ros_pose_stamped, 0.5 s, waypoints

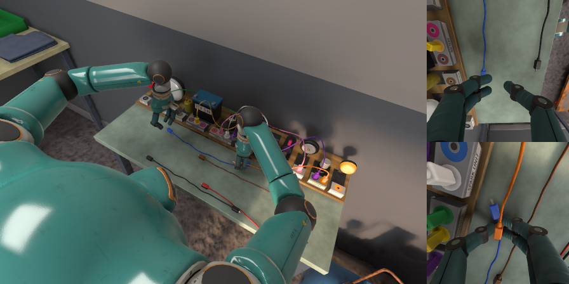R 502 -93 19, 0 0 -100, -92 -39 0, 8, tips 0 -12 144, 12 12 146, -12 13 146. L 453 218 104, 1 9 -100, -99 11 0, 19, tips 0 19 146, 12 -18 147, -12 -18 147. Base. Camera 12 -221 729, 57 29 -77, 50 -86 5
right_pose: {position: {x: 0.5021, y: -0.0933, z: 0.0191}, orientation: {x: 0.834, y: -0.551, z: 0.000, w: 0.002}}
right_gripper: {position: 0.0076}
right_thumb: {thumb_x: 0.0000, thumb_y: -0.0124, thumb_z: 0.1438}
right_index: {index_x: 0.0115, index_y: 0.0118, index_z: 0.1457}
right_middle: {middle_x: -0.0115, middle_y: 0.0129, middle_z: 0.1462}
left_pose: {position: {x: 0.4531, y: 0.2178, z: 0.1038}, orientation: {x: -0.668, y: 0.743, z: 0.031, w: 0.036}}
left_gripper: {position: 0.0194}
left_thumb: {thumb_x: 0.0000, thumb_y: 0.0186, thumb_z: 0.1458}
left_index: {index_x: 0.0115, index_y: -0.0179, index_z: 0.1466}
left_middle: {middle_x: -0.0115, middle_y: -0.0179, middle_z: 0.1465}
base: {forward: 0.0000, left: 0.0000, turn_left: 0.000}

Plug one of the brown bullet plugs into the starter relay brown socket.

right_pose: {position: {x: 0.4898, y: -0.1119, z: 0.0691}, orientation: {x: 0.850, y: -0.527, z: 0.027, w: -0.015}}
right_gripper: {position: 0.0000}
right_thumb: {thumb_x: 0.0000, thumb_y: -0.0044, thumb_z: 0.1409}
right_index: {index_x: 0.0115, index_y: 0.0062, index_z: 0.1441}
right_middle: {middle_x: -0.0115, middle_y: 0.0062, middle_z: 0.1440}
left_pose: {position: {x: 0.4542, y: 0.1999, z: 0.1038}, orientation: {x: -0.668, y: 0.743, z: 0.031, w: 0.036}}
left_gripper: {position: 0.0188}
left_thumb: {thumb_x: 0.0000, thumb_y: 0.0188, thumb_z: 0.1459}
left_index: {index_x: 0.0115, index_y: -0.0180, index_z: 0.1466}
left_middle: {middle_x: -0.0115, middle_y: -0.0180, middle_z: 0.1465}
base: {forward: -0.0001, left: 0.0002, turn_left: 0.000}
